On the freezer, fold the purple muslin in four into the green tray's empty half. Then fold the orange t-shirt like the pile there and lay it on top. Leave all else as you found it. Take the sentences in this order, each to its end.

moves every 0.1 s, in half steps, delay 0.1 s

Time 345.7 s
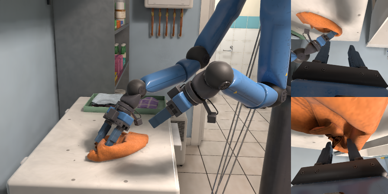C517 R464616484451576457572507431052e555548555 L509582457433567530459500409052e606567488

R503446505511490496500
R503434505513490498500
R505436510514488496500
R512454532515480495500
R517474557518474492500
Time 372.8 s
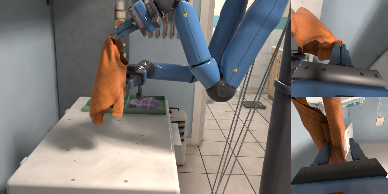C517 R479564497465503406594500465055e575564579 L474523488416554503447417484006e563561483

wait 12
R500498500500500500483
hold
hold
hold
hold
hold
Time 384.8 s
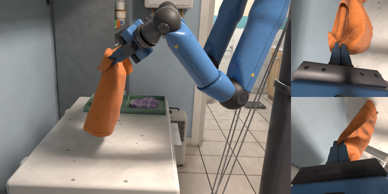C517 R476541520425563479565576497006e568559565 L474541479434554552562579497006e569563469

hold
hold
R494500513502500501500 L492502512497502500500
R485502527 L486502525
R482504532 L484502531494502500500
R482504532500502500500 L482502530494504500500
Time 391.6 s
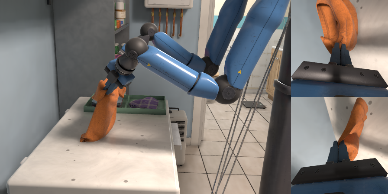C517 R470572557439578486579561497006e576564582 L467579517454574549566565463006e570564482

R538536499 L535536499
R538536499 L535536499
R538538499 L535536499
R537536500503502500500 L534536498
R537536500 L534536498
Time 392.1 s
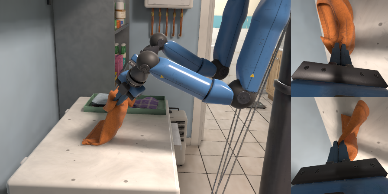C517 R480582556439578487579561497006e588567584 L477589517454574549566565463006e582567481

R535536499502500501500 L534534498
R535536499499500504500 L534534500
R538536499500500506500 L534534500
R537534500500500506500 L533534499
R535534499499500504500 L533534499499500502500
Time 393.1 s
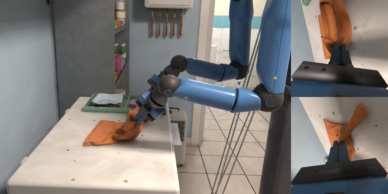C517 R500602556434574489575566497005e613567593 L495608516453574549565566463006e603567479

R530530499502502504500 L524526497
R527530500502502504500 L524526500
R527530500502502504500 L524526500
R528528501502502504500 L524526500
R530528499502500504500 L523524498
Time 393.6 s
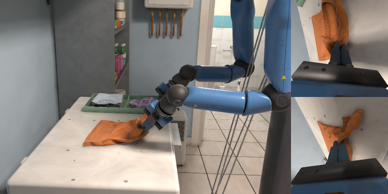C517 R507610555431572491572569497005e619565597 L501614516452573549564567463006e608567479

R528528498502500504500 L525524498499500502500
R524526500502502504500 L520520499
R521524500500500503500 L517516499
R520522499500500503500 L517514499
R518522500500500503500 L517512499
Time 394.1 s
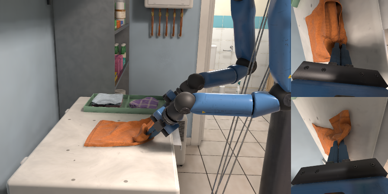C517 R514618555428569492569572498005e623563603 L507620515452573548564567463006e615566478

R520522501500500503500 L516512500
R518522500500500503500 L516512500
R511512499 L510508501
L503502500
hold
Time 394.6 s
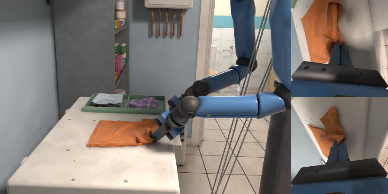C517 R519623555426567493568574498005e624563605 L511623516451573548564567463006e617565477

R500500500
hold
R500500500500500500512 L500500500500500500514
R500498500 L500498500
R500496500 L500496500
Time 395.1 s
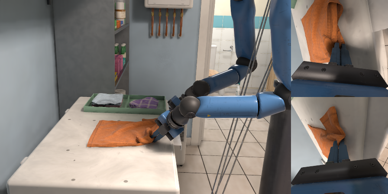C517 R518623555426567493568574498005e624563605 L511623515452573549564567463013e617565477

R500496500 L500494500
R500496500500500500517 L501494498500500500515
R502496501 L501492498
R503496500 L504494495
R503496500 L504492495
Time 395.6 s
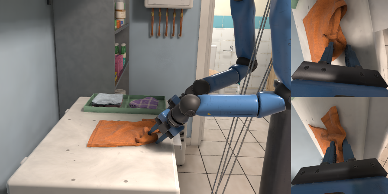C517 R519622555426567493568574497022e624563606 L511621515452573548564567463035e618565477

R506494500500500500504 L504490495
R510488501 L509484492
R517482502 L513478488
R521480503 L515474486500500500503
R521478503 L515474486
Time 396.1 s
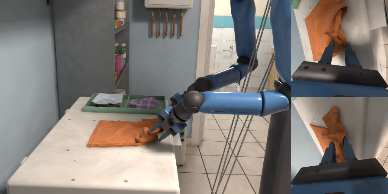C517 R522618555426567493568574498026e626561609 L514616512452573549564567463035e621564478

R523478501 L515474486
R520478501500502500525 L512474486500500500516
R509478502494512495500 L506476487494504498500
R496476502486522488500 L501480487485508495500
R490476502485526484500 L496480489482510493500
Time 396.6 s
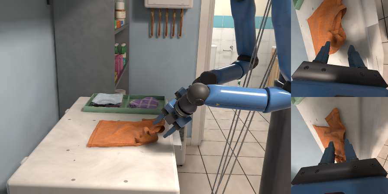C517 R526612556429570495570570488044e627560611 L516610509454576546564564457051e623564479

R490476502486526485500 L496482489482510493500
R492474501486528485500 L498480487484510494500
R493474502486528485500 L499480489484510494500
R493474502485528487500 L499480489484510494500
R493476502485528487500 L498480487482510493500
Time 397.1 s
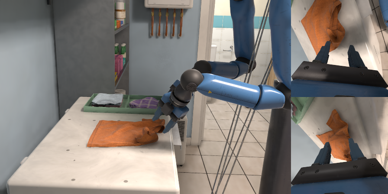C517 R523605557439579502572557460051e622563605 L516604505463585537562552442051e616565479

R492476501486526485500 L498480487482510493500
R490474499485526484500 L498480487484510494500
R493476499485528484500 L498480487484510494500
R494474500486528485500 L498480487482510493500
R492474501486526485500 L498480487481510494500
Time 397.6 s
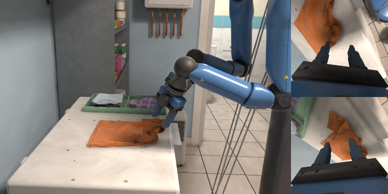C517 R522599556450587504566541437051e616566599 L515600502471592527559540430051e610567478

R492474501486526485500 L498480487483508496500
R493474499486528485500 L499480489484508494500
R493474499486528485500 L498480487482510493500
R493476499486528485500 L498478487482510493500
R493476499486524485500 L498480487484510494500
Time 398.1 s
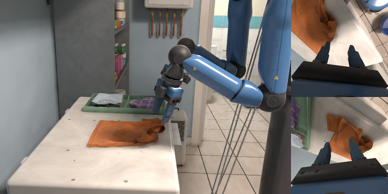C517 R519591556465594503549521416051e604568590 L514593498478597512554522419051e600568479

R497484500491514492500 L499488492
R500494500497506497500
hold
hold
R498506509498506496481 L494508513500486497480
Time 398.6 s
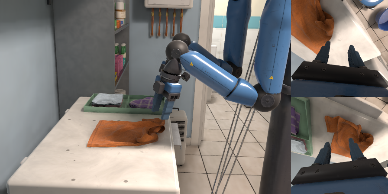C517 R519589556469595501544516412051e601568588 L514592497480598509552518417051e598568480

R496512517497514492500 L487516524501474493500
R494512522498518490500 L485520529499470492500
R496510523498516490500 L485520529499468492500
R496512523498516490500 L488518529501468493500
R497512521498516490500 L488516529501468493500
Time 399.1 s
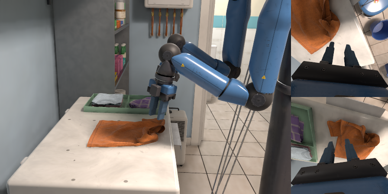C517 R518592562478597503532510406032e599568587 L511597505485599504574514434031e591568481

R497510521498518490500 L488518529501468493500
R497510521497518492500 L486518528501470493500
R497510521495516490500 L486518528501470493500
R497512521496516489500 L488518529501468493500
R496512520498516490500 L488518529502468494500
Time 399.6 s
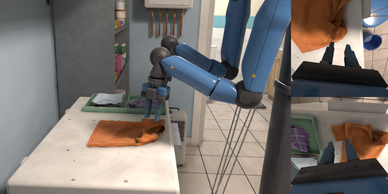C517 R517595568488599502517504401032e596568586 L507602513492600500591508460031e583567485

R496510520498516490500 L488518529501470493500
R497510521498518490500 L488518529501470493500
R497510521498518490500 L488518529501468493500
R496512520497516492500 L488518529501468493500
R494514519497516492500 L486516528502472494500
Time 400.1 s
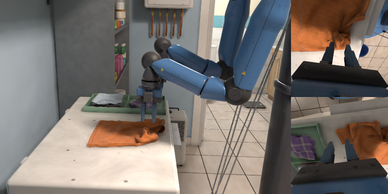C517 R516598573496600501502501400032e592567586 L504607520498600500599502486031e577565488

R498510511 L493510518501484496500
hold
hold
R501498498
hold
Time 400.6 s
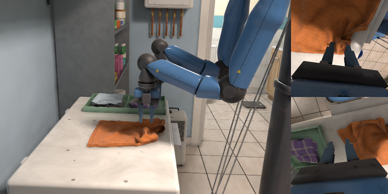C517 R516600575499600500497500400032e591567586 L503609523501600500600499496031e574564490

hold
L497510492
L496520483500498503500
L499524480
L500524482
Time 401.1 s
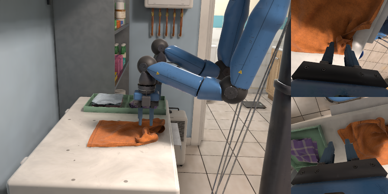C517 R516600575499600500497500400032e591567586 L502612520500600500600500497031e575565489

L499526489
L498526496
L500526500
L500524500
L500516500
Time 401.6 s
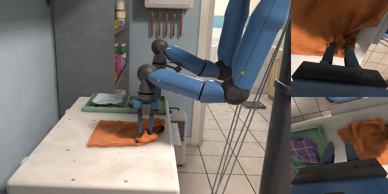C517 R516600575499600500497500400032e591567586 L502620519500600500600500497031e576565488

hold
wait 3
L500500500500500500490
L500500500500500500490
L500498500500500500490
L500498500500500500494
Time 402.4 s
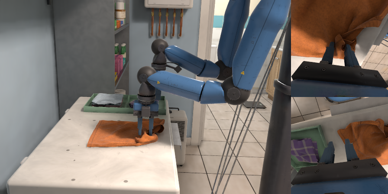C517 R516600575499600500497500400032e591567586 L502620519500600500600500497021e576565488

hold
hold
hold
hold
hold
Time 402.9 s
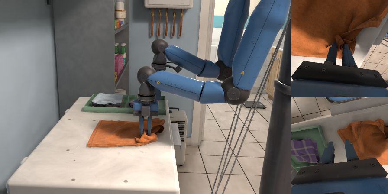C517 R516600575499600500497500400032e591567586 L502620519500600500600500497019e576565488

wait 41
L501500498500500500490
hold
hold
hold
L502500501500500500497
hold
hold
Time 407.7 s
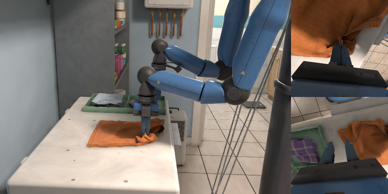C517 R516600575499600500497500400032e591567586 L502620519500600500600500497005e576565488

hold
hold
L500500500500500500490
hold
hold
L500498500
hold
hold
hold
L500500500
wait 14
R500506497500500500503 L504490495506500500500
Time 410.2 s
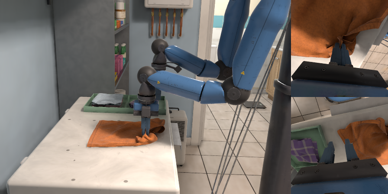C517 R516600575499600500497500400032e591567586 L502620519500600500600500497005e576565488

R500512494500502497500 L506480490513500501500
R502516491 L508476488516502500500
R502518491 L508474488515502498500
R501520493 L509474489515500498500
R500520494 L510478488517500499500
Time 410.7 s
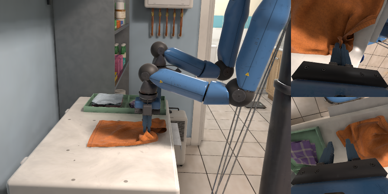C517 R516604573500600500496500400035e591567586 L504614516500599512600500496004e580566485

R501526493 L513486482518500500500
R499530492 L513494476521498500500
R499532492 L515496473521496500500
R499532492 L516496472521496500500
R499534492500500500500 L516498472523498498500
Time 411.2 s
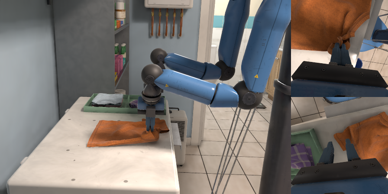C517 R516612571500600500496500400035e593567586 L507612510500595531600501498005e587567481

R501532493 L515498473523498498500
R501526496 L515502476521496500500
R500522497 L514508478518496500500
R500520500 L513512479518498500500
R500520500 L510510479520498501500
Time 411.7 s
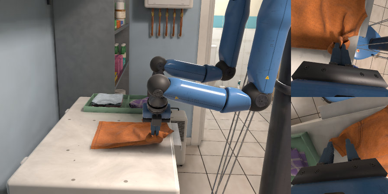C517 R515620570501600500496500400035e593567586 L511612503499587549600500501004e592568479

R501520498 L511510478520498501500
R501520498 L511510481517498499500
R500512500 L508506488510498498500
hold
hold
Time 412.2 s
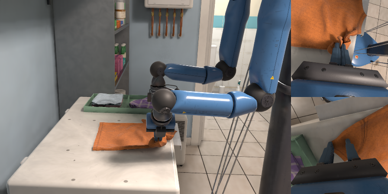C517 R516624570501600500496500400035e593567586 L514615499498579561600500503004e593568479

L500500500500500500500
hold
hold
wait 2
R501500498500486500508
R501502498500472500500
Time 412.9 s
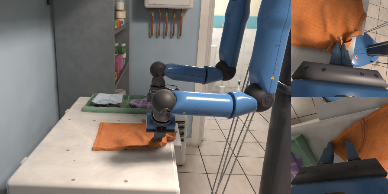C517 R516624570501600500500500400035e593567586 L514615499498579561600500503004e593568479

R503502500500468500500
R503502500500468500500
R501502498500468500500
R501502498500468500500
R503500500499468502500
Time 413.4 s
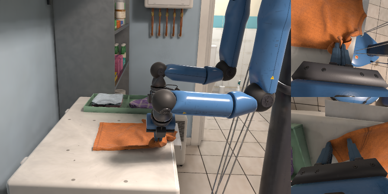C517 R516625569501600500528500404043e594567586 L514615499498579561600500503004e593568479

R503500500499470502500
R501500498500482500500
hold
R500500500
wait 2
R500502500
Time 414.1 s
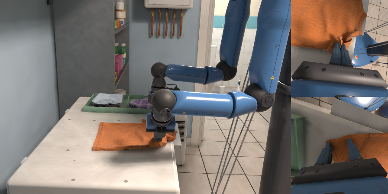C517 R516625569500600500544500410043e594568586 L514615499498579561600500503004e593568479

R500504500
R500504500
hold
R500502500
R500504500
R500504500
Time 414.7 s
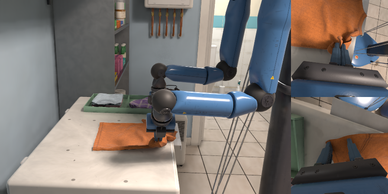C517 R516626569500600500544500410043e594568586 L514615499498579561600500503004e593568479

hold
hold
R500504500500500500493
hold
R502506501500500500493
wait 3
R500504500500500500497
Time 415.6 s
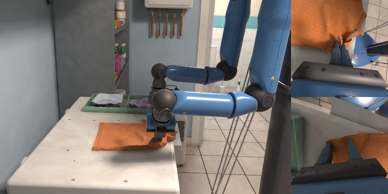C517 R516626569500600500544500410037e595568586 L514615499498579561600500503004e593568479

hold
R502506501498500499494
hold
R502504501501500498500
hold
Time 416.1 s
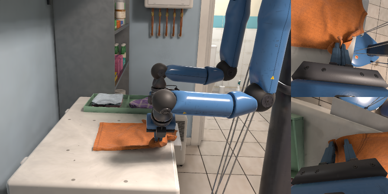C517 R516626569500600499544500410028e594568586 L514615499498579561600500503004e593568479

R500506500500500500493
hold
R503506500500500500497
hold
R502506501500500497495
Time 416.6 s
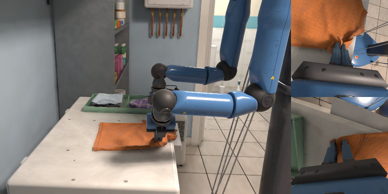C517 R516626569499600500544500410019e595568586 L514615499498579561600500503004e593568479

hold
R502506501500500500497
hold
R503504500500500500496
R503506500
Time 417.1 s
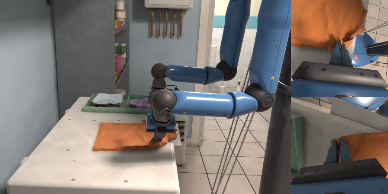C517 R516626569499600500544500410008e595568586 L514615499498579561600500503004e593568479

hold
hold
hold
hold
hold
hold
hold
hold
R502504501
hold
R502506501
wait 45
L505506497507496501500
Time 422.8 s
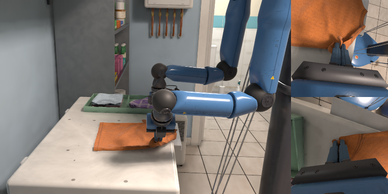C517 R516626569499600500544500410008e595568586 L514615499498579561600500503004e593568479

L509512492514494502500
L512516489517494502500
L512514489516492500500
R502504501 L512514492514492502500
L512516492514494502500
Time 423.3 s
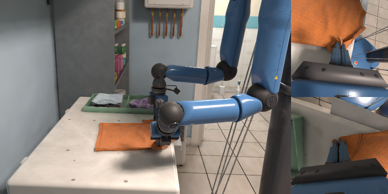C517 R516626569499600500544500410008e595568586 L517618496493569572600500510004e596568480

L512516489516494500500
L512514489516494500500
hold
L501502498
hold
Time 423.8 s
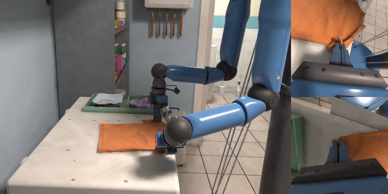C517 R516626569499600500544500410008e595568586 L519621494490561578599500513004e597568480

L500500500500498500500
hold
hold
hold
hold
R500500500
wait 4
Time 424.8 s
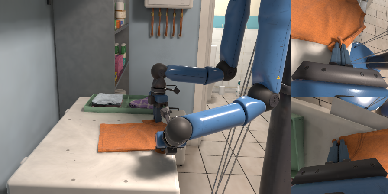C517 R516626569500600500544500410007e594568586 L519621494489561578599500514004e597568480

R500500500
hold
hold
hold
R500500500500500500505
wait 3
R500500500500500500494
R500500500500500500494
R500500500500500500494
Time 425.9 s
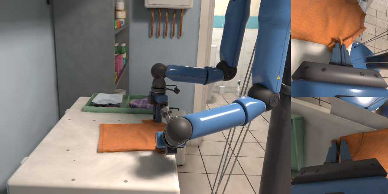C517 R516626569500600500544500410012e594568586 L519621494489561578599500514004e597568480

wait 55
R502500501
hold
hold
hold
L502490507489498498500
L504480511480496496500
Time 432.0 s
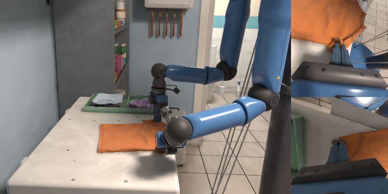C517 R516626569500600500544500410004e595568586 L519621495489564576599500515004e598568481

L507476514477494496500
L507474514477494496500
L507476514477494496500
L507478514476494495500
L504484520474494493500
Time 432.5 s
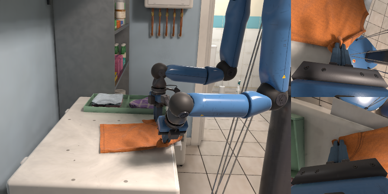C517 R516626569500600500544500410004e595568586 L521614498488580558598500520004e606567482

L503488524473492492500
L503488527473490492500
L503488530473490492500
L502488528471492494500
L502490525473492492500
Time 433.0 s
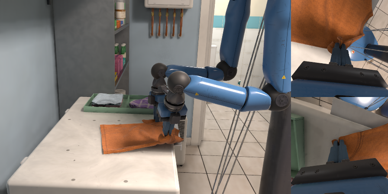C517 R516626569500600500544500410004e595568586 L522611506490594533596500528004e606567479

L502498525475490492500
L499504528475490492500
L499508528477490490500
L500508527479492490500
L500508527478492492500
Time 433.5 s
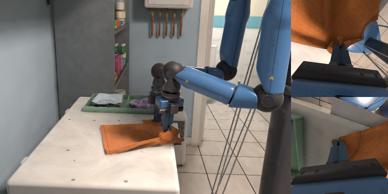C517 R516626569500600500544500410004e595568586 L522612513497599510593499537004e598568479

L499508526478490492500
L499512523484492491500
L501516520488494492500
L500516518490494494500
L500514518490494496500
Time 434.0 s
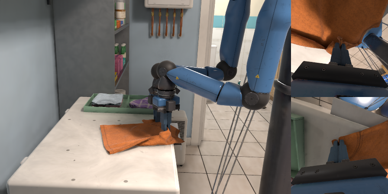C517 R516626569500600500544500410004e595568586 L522616519504600495590499543004e589567484

L500516518490494496500
L498516517491494495500
L498514514495496496500
L499514513498498499500
L499514510
